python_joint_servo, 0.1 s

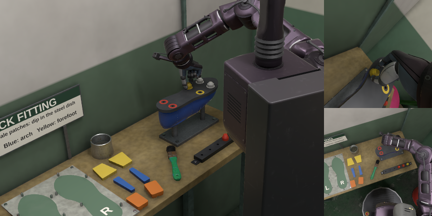R joints 107 0 -129 79 85 -79 129, 565 -15 161, 0 0 -100, 61 -79 0, 10, tips 13 24 104, 13 54 105, 6 38 53, -8 35 48, -18 35 43. Torso joints 700. Base. Camera -838 569 959, 82 -28 -50, -35 -93 -5
arm.servo_j([1.870, 0.004, -2.249, 1.370, 1.486, -1.373, 2.251])
arm.gripper.move(0.010)
arm.move_thumb(0.013, 0.024, 0.104)
arm.move_index(0.013, 0.054, 0.105)
arm.move_middle(0.006, 0.038, 0.053)
arm.move_ring(-0.008, 0.035, 0.048)
arm.move_little(-0.018, 0.035, 0.043)
torso.move(0.700)
base.move(0.000, 0.000, 0.000)

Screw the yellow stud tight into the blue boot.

arm.servo_j([1.868, -0.004, -2.249, 1.357, 1.503, -1.389, 2.267])
arm.gripper.move(0.014)
arm.move_thumb(0.013, 0.020, 0.104)
arm.move_index(0.013, 0.057, 0.105)
arm.move_ring(-0.008, 0.034, 0.048)
arm.move_little(-0.018, 0.034, 0.043)
